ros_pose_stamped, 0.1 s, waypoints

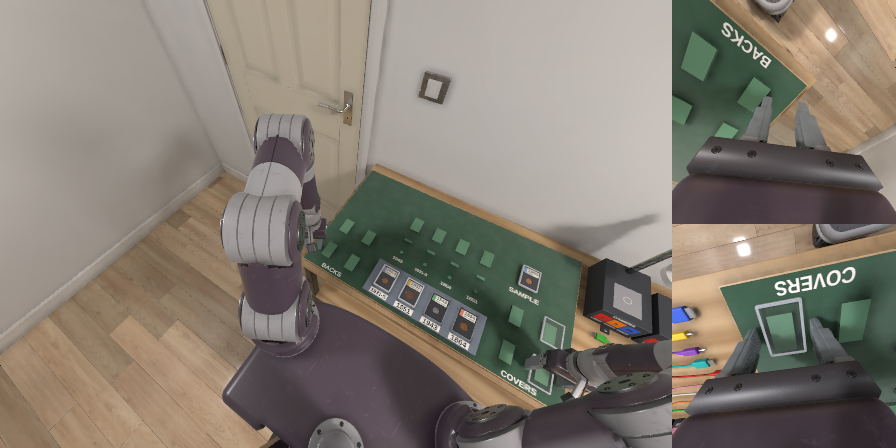R 349 -417 835, 0 0 -100, 2 100 0, 70. L 333 330 882, 1 0 -100, -46 89 0, 34. Base. Head 31 56. Camera 3 37 1650, 47 29 -83, 52 -85 0
right_pose: {position: {x: 0.3486, y: -0.4174, z: 0.8347}, orientation: {x: 0.011, y: 1.000, z: 0.001, w: 0.001}}
right_gripper: {position: 0.0698}
left_pose: {position: {x: 0.3327, y: 0.3300, z: 0.8825}, orientation: {x: -0.237, y: 0.971, z: 0.000, w: 0.004}}
left_gripper: {position: 0.0345}
base: {forward: 0.0000, left: 0.0000, turn_left: 0.000}
head: {pan: 0.550, tilt: 0.979}

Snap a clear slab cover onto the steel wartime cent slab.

right_pose: {position: {x: 0.3485, y: -0.4178, z: 0.8300}, orientation: {x: 0.010, y: 1.000, z: 0.002, w: 0.000}}
left_pose: {position: {x: 0.3328, y: 0.3305, z: 0.8823}, orientation: {x: -0.237, y: 0.971, z: 0.000, w: 0.004}}
base: {forward: 0.0000, left: -0.0001, turn_left: 0.000}
